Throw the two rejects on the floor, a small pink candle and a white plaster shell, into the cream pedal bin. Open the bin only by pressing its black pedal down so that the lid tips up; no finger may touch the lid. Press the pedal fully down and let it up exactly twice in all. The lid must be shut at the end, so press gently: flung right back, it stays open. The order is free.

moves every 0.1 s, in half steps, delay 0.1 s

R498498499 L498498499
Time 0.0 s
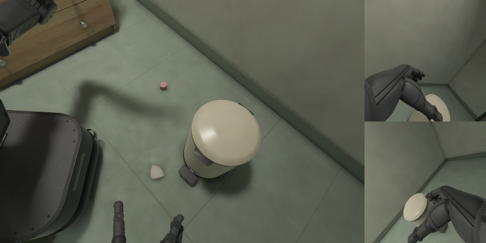C564 R495580247510536593594527479080t513490603i518589604m503590605r489590602l476588586e426604169 L475562367556531423419502441081t513510603i518411604m503411605r489410602l476412586e384607406

R498504499 L498504499
R498514499e500516500 L498514499e500514500
R498532499e500532500 L498530499e500532500
R500548500e500548500 L498548499e500548500
R500562500e496560499 L500562500e499562497
R500562500e496560499 L500562500e499562497
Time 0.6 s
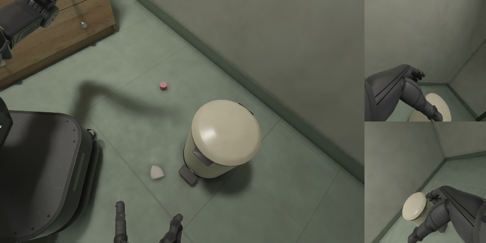C564 R495584247510536593594527479080t513490603i518589604m503590605r489590602l476588586e426608169 L475566367556531423419501441081t513510603i518411604m503411605r489410602l476412586e384611406

R498560499e496558499 L499558497e499560497
R498550499e500552500 L498550499e500552500
R498552499e500554500 L498552499e500552500
R498550499e502554501 L498552499e499552502
R498554499e500558500 L498554499e500556500
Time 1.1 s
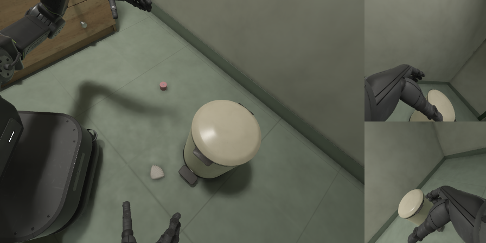C564 R495596247510536593594527479080t513490603i518589604m503590605r489590602l476588586e425619168 L475578367556531423419501441081t513510603i518411604m503411605r489410602l476412586e384622405

R498554499e500556500 L498554499e500554500
R500554500e500554500 L500552500e500554500
R500546500e504550501 L500546500e501546503
R500532500e506540502 L500530500e503532503
hold
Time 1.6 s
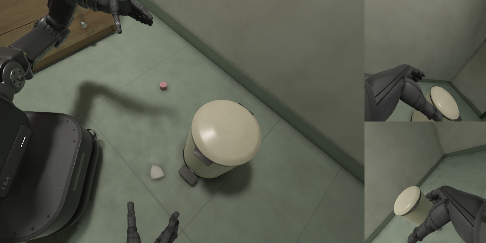C564 R495607247510536593594527479080t513490603i518589604m503590605r489590602l476588586e425630168 L475589367556531423419501441081t513510603i518411604m503411605r489410602l476412586e384633405

hold
hold
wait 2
Rt500497499i500504498m500501499
Rt500490495i500511494m500507496r500504498l500502499
Rt498485491i500517489m500515491r500510494l500506496
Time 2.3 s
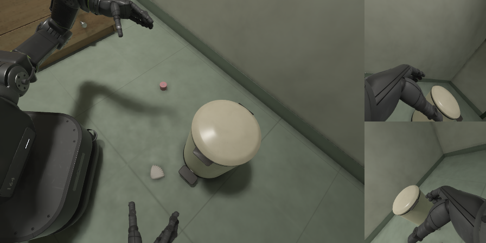C564 R495609247510536593594527479080t512489603i518590604m503590605r489590602l476588586e426633169 L475591367556531423419501441081t513510603i518411604m503411605r489410602l476412586e384635406

Rt500484488i500518488m500516490r500517489l498513490
Rt500489490i500512490m500510492l498513488
Ri500508492m500508493l499509491
Rt501497497m500505496r500506495
Ri500502497l500503496
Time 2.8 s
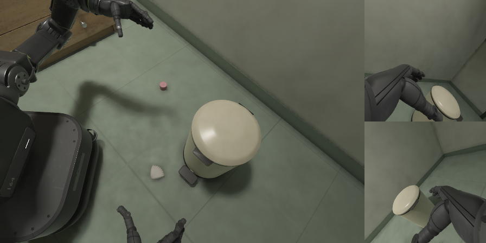C564 R495609247510536593594527479080t512470590i518608592m503608593r489607591l475601575e426633169 L475591367556531423419501441081t513510603i518411604m503411605r489410602l476412586e384635406

Rl499503496
Le488490505
Le477478507
Rl499503497 Le470470509
L498498499e468468508
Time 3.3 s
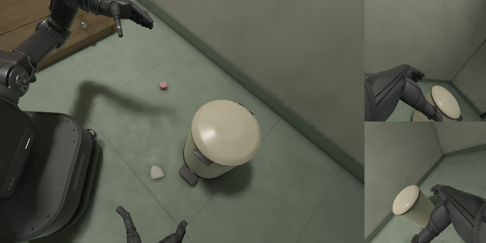C564 R495609247510536593594527479080t513469589i518610589m503611591r489611588l475603573e426633169 L475591367556531423419501441081t513510603i518411604m503411605r489410602l476412586e383634406

Le470468507
R502502501t500504504i500496504m500495504r500495504l502495505 L499502502t500497501i500503501m500504500r500504500l500503501e475474505
R509512505498500499500t500510508i500490508m500490508r500489508l502491510 L506512508502496501500t500493502m500502500e478486503
R520528511496498499500t500511509i500488509m500488509r500487509 L512526521502492501500t500499500i500501500r500501500l500499500
R532548519494498498500t500508506i500487508m500488508r500488508l501491508 L522544535503486503500t500495501i500503501m500502500r500501500l500500501
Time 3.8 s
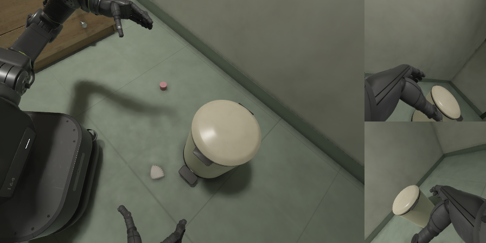C564 R496609247510536593594527479080t513473592i518606593m503606595r489606592l476600575e426633169 L475592368556531423419501441081t513508604i518413605m503413605r490413602l477415587e377629408

R544568527493498496500t500505503i500488507m500487507r500488507l500489508 L532562550505482504500t500501500i500501500m500501500l500502501
R553588536491496495500t500504502i500489506m500488505r500489505l500491507 L540580564506478506500m500501500r500501500l500502501
R560604543489496494500t500505503i500490504m500488503r500488503l500491506 L544596571506474506500
R560614549487496494500t500507504i500489502m500489501r500490501l501492504 L543606575508472507500
R554620553487496494500t500507504i500491501m500488500r500488500l501490504 L539614574508470507500
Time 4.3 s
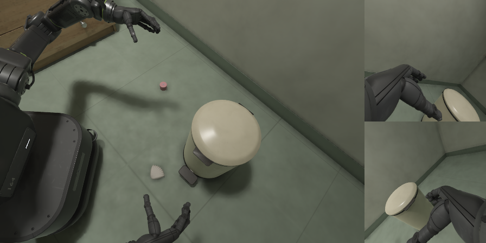C564 R505623253509541591595524480080t513483600i517587605m503587605r489587602l476586587e429639174 L482605378564534431427501432078t513507604i518418606m503414605r490414602l477417589e374631407

R547624555487496494500t500509503i500489500m500489500r500489500l500492503 L535618572508470507500i500496499e485514495
R540628557487496496500t500512502i500489500m500488500r500489500l500492502 L530624569508468507500e489514494
R534630557487498496500t500512501i500489500m500488500r500488500l500489501 L525626565508468507500e492518493
R525632559487498494500t499513500i500489500m500489500r500489500l500488500 L518630562508468507500e494524492
R519632559487498494500t500511500i500495500m500494500r500495500l500496500 L511632556508468507500
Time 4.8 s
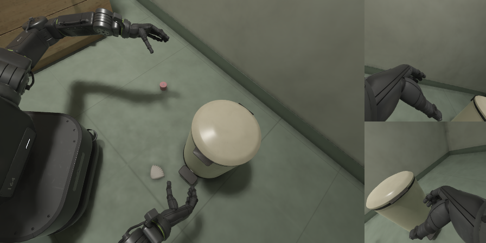C564 R514648264507549587596519482057t513499605i517570605m503568606r489569602l477571592e433648184 L490629393575541448442502419080t513507604i518415606m503414605r490414602l477417588e372635406

R511634558487496494500t500511500i500495500m500497500r500496500l500497500 L504634552508468507500
R504632558487496494500t500511500i500497500 L498636546508468507500
R497634556489496494500t500504499i500496499m500498499 L491638541508468507500
R490634556489496494500t500501500i500499500m500499500 L484638535508468507500e496588454
R485634552489496496500t500503500 L476638528508468507500e493594445
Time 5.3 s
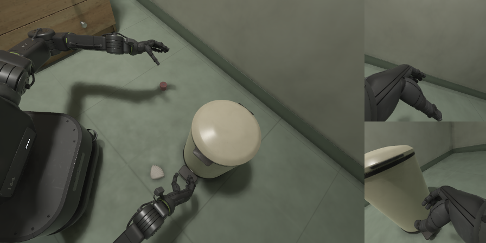C564 R517675275507556583598514483033t513515604i517561605m503561605r489561602l477563592e434658194 L491656405582547467461504408080t513507604i518414605m503414605r490414602l477417588e371646402

R482628549489498496500t500510499i500496500m500498500 L468638521508468509500
R485618546490498497500t500501500i500499500m500501500 L460638514508468509500
R495600541t499500500i500501500m500501500 L453636508508468509500e481600410
R505582535t500498500 L444634503508468507500e477592402
R512560527 L438628497508468507500e475584397
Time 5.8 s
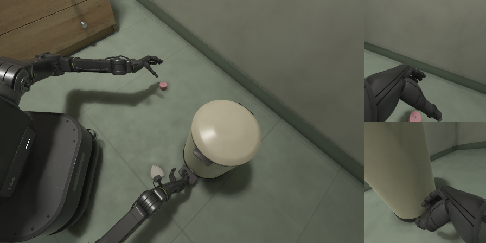C564 R514700285506561579598510485029t513518604i517559605m503561605r489561602l477563592e431666205 L485684410584553488482508402080t513507604i518414605m503414605r490414602l477417588e368665388

R512540521498500499500 L435620492508470507500e475574397
R509522511 L438604490508474507500e477560402
L447586489506478506500e482542420
L458564493505484504500e486522451
L471544493503488503500e490508480
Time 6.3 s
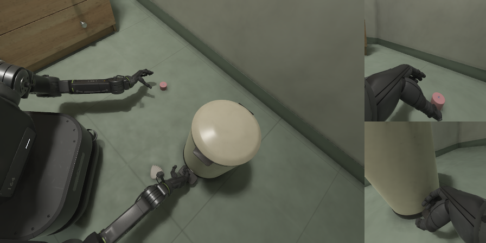C564 R516709289506562579598510485030t513518604i517561605m503561605r489561602l477563592e433667212 L472708410582557508500513401080t513507604i518414605m503414605r490414602l477417588e363679369

Le495500496
hold
L497500501
hold
hold
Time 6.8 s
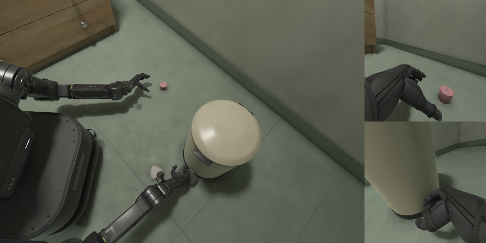C564 R517709289506562578598510485030t513518604i517561605m503561605r489561602l477563592e433667212 L469714409581558513505514401080t513507604i518414605m503414605r490414602l477417588e362680366

hold
hold
hold
R500496500 L500496500
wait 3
L513500504
L530504510
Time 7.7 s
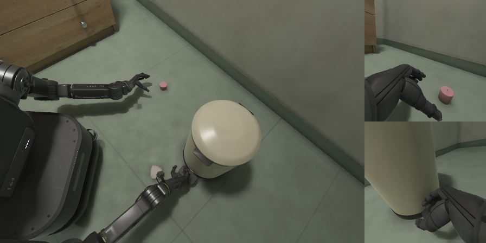C564 R517709289506562578598510485030t513518604i517561605m503561605r489561602l477563592e433667212 L469713409581558513505514401080t513507604i518414605m503414605r490414602l477417588e362680367

L556508516
L575512522e579510511
L587516524e592508509
L586522526t500497500i500501500m500503500r500503500l500503502e595506506
L572530519t500495500i500507500m500508500r500505500l500505502e583506496
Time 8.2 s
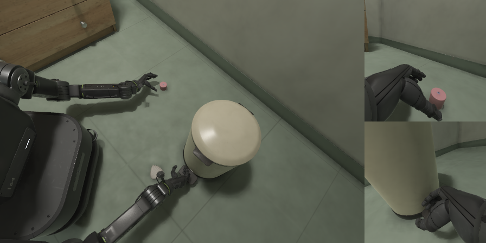C564 R517709289506562578598510485030t513518604i517561605m503561605r489561602l477563592e433667212 L481716413581558513505514401080t513507604i518414605m503414605r490414602l477417588e373682368

L554536514t500495500i500510500m500505500r500505500e569506489
L538538506t500496500i500503500m500505500r500505500e553506486
L524536504t500495500i500503500m500504500r500505500e540504486
L515524501t500497500i500501500m500501500r500504500
Lt500492501i500505500m500501500
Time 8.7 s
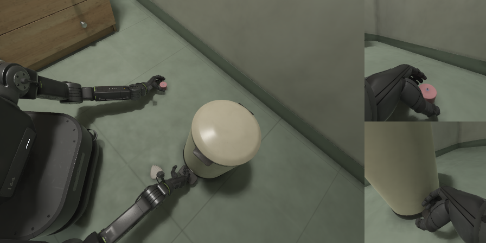C564 R517709289506562578598510485030t513518604i517561605m503561605r489561602l477563592e433667212 L491723416581558513505514401063t513499605i517423606m503423605r490422602l477422590e387683366

Lt499500500i500498500
Lt500496500i500501500m500502500r500505500l500504501
Lt500501499m500502500r500502500l500506501
Lt500495500i500507500m500507500r500507500l500511501
Lt500491500i500510500m500512500r500511500l500512500
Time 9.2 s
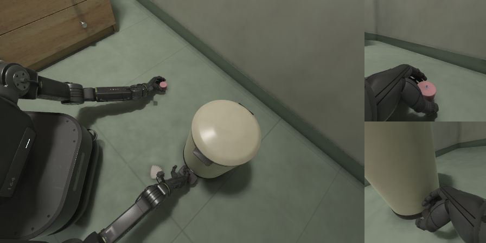C564 R517709289506562578598510485030t513518604i517561605m503561605r489561602l477563592e433667212 L491724415581558513505514401057t513495605i517425606m503425605r490427602l477427591e389683365

Lt500489500i500510500m500512500r500512500l500506500
Lt500490500i500510500r500505500l500504500
Lt500501500m500502500r500504500
Lt500497499i500502499r500504500l500504500
Lt500490498i500504499m500503499
Lt501483497i500505499m500504499
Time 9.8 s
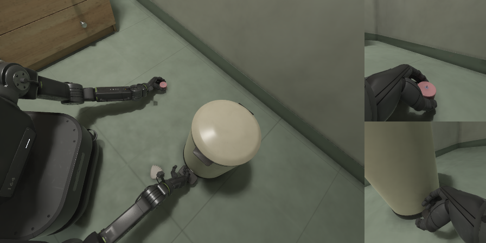C564 R517709289506562578598510485030t513518604i517561605m503561605r489561602l477563592e433667212 L491724415581558513505514401039t513488605i517437606m503436605r490439602l477438592e389683365

Li500506499
L500490500t500484497i500508499m500506499r500503499l500502500
L500482500
L499468502
L500458500
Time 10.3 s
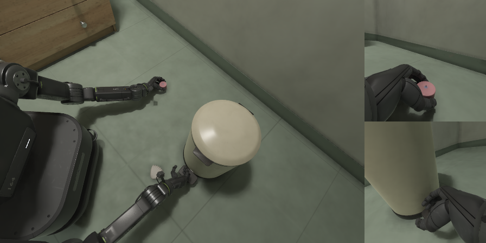C564 R517709289506562578598510485030t513518604i517561605m503561605r489561602l477563592e433667212 L491724415581558513505514401036t514486604i518438605m503437605r489439602l477441592e388683366

L500446500
L500444500
L500456500
L500474500
hold
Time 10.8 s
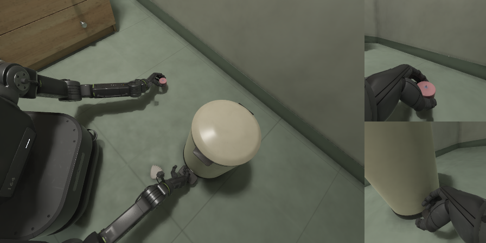C564 R517709289506562579598510485030t513518604i517561605m503561605r489561602l477563592e433667212 L491715415581558513505514401036t514486604i518438606m503437605r489439602l477442592e386681369

hold
hold
R500510500 L500482500t498484497
R500522500 L501466496501502498500e493492516
R500532500 L509442486502504494500e490490518
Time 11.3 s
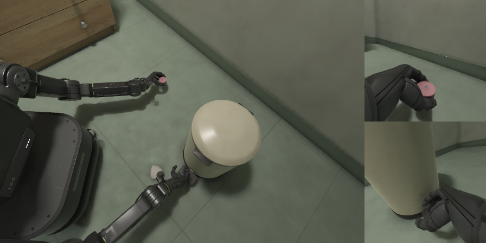C564 R517710289506562579598510485030t513518604i517561605m503561605r489561602l477563592e433667212 L491713415581558513505514401036t513486604i518438606m503437605r489439602l477442592e385681369

R498532499 L518426470505508491500e493492516
R500526500 L531406451507514485500e497494510
R498524499 L538394436510518482500e502496507
R497524501500500500500l496501500 L543386428511522480500e506496506
R496528501 L546384424511522478500e515496507
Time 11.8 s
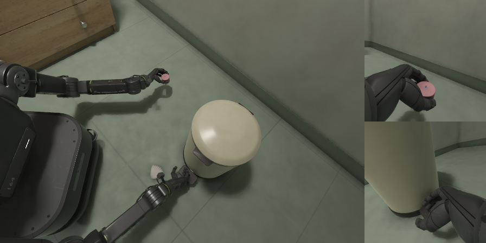C564 R517714288507562578598509484030t513518604i517561605m503561605r491559602l481561591e433667214 L496696407586551509499518402036t512486604i518438606m503437605r489439602l477442592e384680372

R495530503r499502501l494503501 L546382423511524478500e520494509
R495530503r498503501l494503501 L546380423511524478500e527494509
R495530503r498504501l493503501 L546380423511524478500e533492509
R495530503l491504501 L546380423510522476500e539490509
R495528503r498505502l490504501 L546382423510522476500t501484497
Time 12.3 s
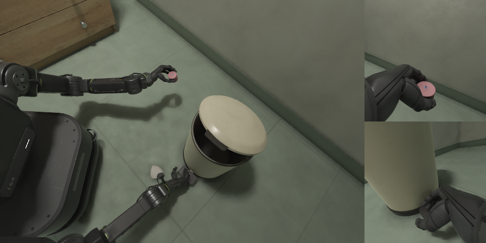C564 R517717288507562578598508484030t513518604i517561605m503561605r491559601l482561591e433668215 L506672392593538498487526404036t512486604i518438606m503437605r489439602l477442592e388679373

R495526503r497505502l490505501 L542382421512524477500
R495524503r497506502l490505501 L539380418511524478500
R496524501r497506502l489505501 L532380416511524478500e550482508
R496522501l489506500 L524380413511524478500e549480510
R496520501l489505500 L517382409513526479500e547478509
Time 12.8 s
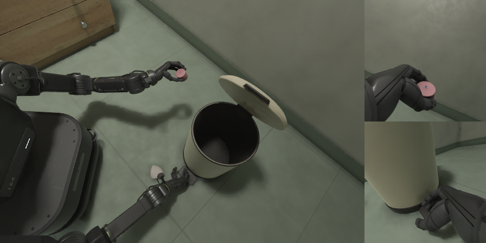C564 R517720289507562578598508485030t513518604i517561605m503561605r489560602l479562592e433668217 L514648375596524486477536409036t513486604i518438606m503437605r489439602l477442592e398676374

Rr498506501l490506500 L508384406513526479500e544478506
Rr499507501l490506500 L500388403513526479500e545478504
L492390403513526479500e543478503
Rr498508502l489507500 L487392399513526479500e545478504
L480392399513526479500e547474503
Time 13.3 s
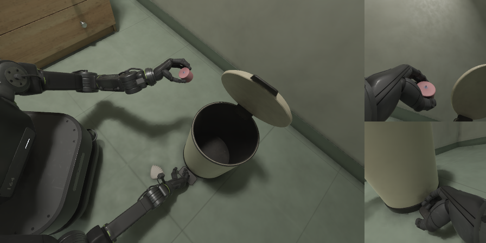C564 R517721289507562578598508484030t513518604i517561605m503561605r490559601l480561592e434667218 L515625356595512471469548418036t513486604i518438606m503437605r489439602l477442592e407672375

Rr498509502l489508500 L479394396513526481500e551472500
Rl488508500 L480400393514526483500e558466498
Rr498510502 L484406388513528487500e566462492
R494514500l488509499 L491418379512528495500e575456484
Rr498511502 L504434373511528504500e582450474
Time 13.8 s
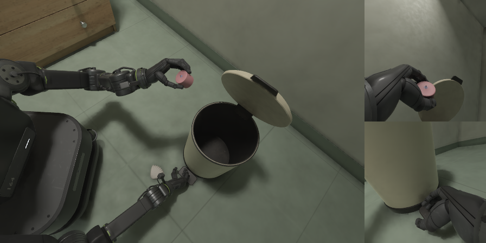C564 R517721289507562578598508484030t513518604i517561605m503561605r490559602l480561592e434667218 L511604334589505455461558429036t513486604i518438606m503437605r489439602l477442592e418666374

L531466380508524520500
Rr497512502 L560498393504518533500
Rl488507500 L584528418500510544500
Rr497513502l489507500 L595548441498502550500
Rl490507500 L595560459498496552500e557460447
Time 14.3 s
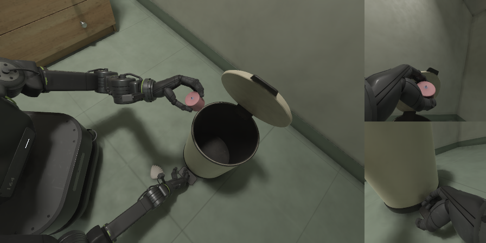C564 R517721289507562578598508484030t513518604i517561605m503561605r490559601l479562591e434667218 L520601312581520444443552437036t513486604i518438606m503437605r489439602l477442592e435657366

Rr497514502l490508500 L592570471495492553500e550464449
Rl491507501 L584572481495490553500
Rr497515502 L578574486494488551500
L568568491495486547500
Rl491508500 L559560492495488541500
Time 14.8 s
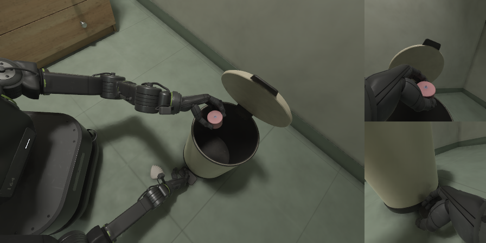C564 R517721289508562578598508484030t513518604i517561605m503561605r490560602l480562592e434668218 L537615307572545447432528432036t513486604i518438606m503437605r489439602l477442592e445650355

Rr496515502l492508500 L546546494496490530500
L535536497499492523500t499488498i499505499m500504499r501502499
Rl492508500 Lt500496500i500502500m500501500r500501500
Rr496516503l493508500 Lt500501500i500499500m500499500r500499500l500499500
Lt500501500i500499500r500499500l500498500
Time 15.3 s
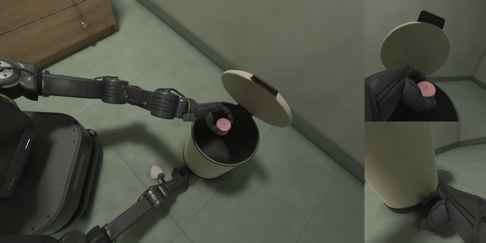C564 R517721289508562578598508484030t513518604i517561605m503561605r490560602l480563592e434668218 L545623306566557450432515428037t513487605i518438606m503437605r489439602l477442592e449646348

L502502501t500501500i500498500m500498500r500498500l500497500
Rr495517502 Lt500502500i500497500m500497500r500497500l500497500
Lt500505500i500493500m500494500r500492500l500493500
R493514502 Lt500510500i500489500m500490500r500488500l500486500
Lt500513500i500486500m500487500r500486500l500484498
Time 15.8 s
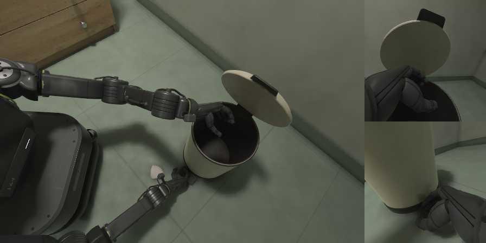C564 R518721288508562578598508484030t513518604i517561605m503561605r490560602l480564592e434668217 L545624306565557451433515428047t513491605i518432606m503431606r489432602l477435592e450645347

Rr495518502 Lt500509500r500489500
hold
hold
Rl493505499 Ll500499500
Rr495519502
hold
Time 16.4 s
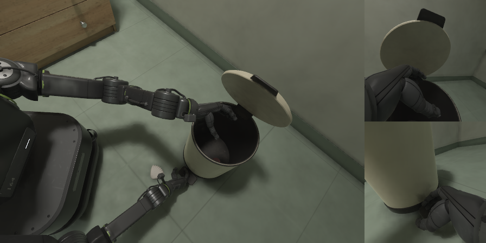C564 R517721289508562578598508484030t513518604i517561605m503561605r490560602l480565591e434668217 L545624306565557451433515428070t512502605i518420606m503420606r489419602l477420590e450645347

Ll500498499
hold
Rr495520501l494503501
Ll500500501
Rl493502501
Rl494502501
L500504500l500499500
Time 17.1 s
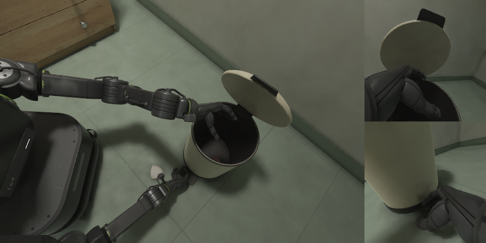C564 R518721288508562578598508484030t513518604i517561605m503561605r489562602l479565592e434668217 L545624306565557451433515428070t512502605i518420606m503420606r489419602l477419589e450645347

Rl494502500
hold
Rr495516502l494502500
Rl494501500
hold
Rr495515502
Rl494500501 L498500506
L493500516
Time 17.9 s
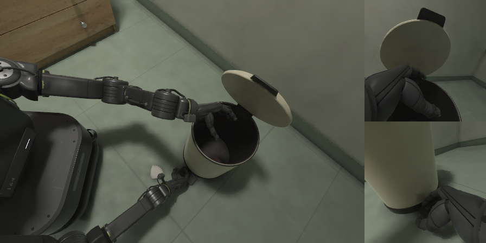C564 R518720288508562578598508484030t513518604i517561605m503561605r489563602l479565591e434668217 L545624306565557451433515428070t512502605i518420606m503420606r489419602l477418589e449646348

Rr495515502l493500501 L482500536
Rr495515502l493500500 L469502555
Rr495514502l493499500 L454502576e467518569
L441500592e456520584
R491512503l493499500 L429500603e444522595
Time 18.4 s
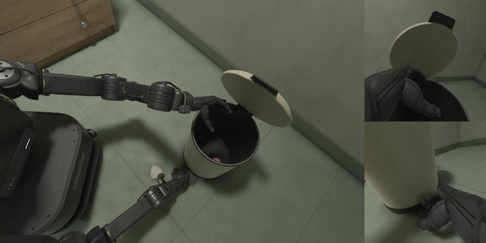C564 R518720288508562578598507484030t513518604i517561605m503561605r489562602l479564592e434668217 L541624314566557451433515428070t512502605i518420606m503420606r489419602l477418589e447648354

R491504503 L420502604e437520595
R491498503l493499501 L420502596e435516590
R493492502r496512501 L425500583e434500592
R495490503 L435498565e441486586
R496488501r498507500l496499500 L449498547e449480574
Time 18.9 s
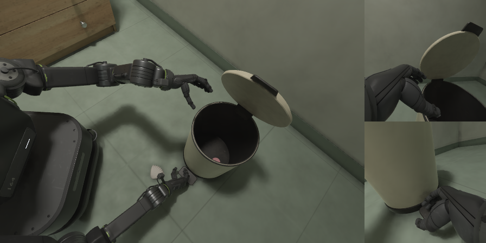C564 R517720289507562578598508484030t513518604i517561605m503561605r488567604l475564592e433668217 L526624333566557451433515427070t512502605i518420606m503420606r489419602l477418589e435652373

R497486501r499502500l496499500 L465500529e464480551
R497484501l500500499 L480500515
R499486502r500498500l503500499
R500488500r502494500l504500500
R500488500r503493500l503500500
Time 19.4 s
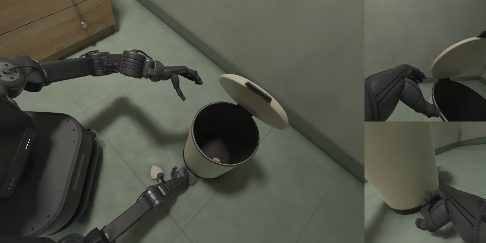C564 R517717289507562578598509484030t513518604i517561605m503561605r486572604l473563592e433668215 L519624340566557451433515428070t512502605i518420606m503420606r489419602l477418589e428649383

R498488499r502492499l503500500
R498490499r502493498l501500500
R498490499l501500500
R500490500r501498499l501500500
R500488500
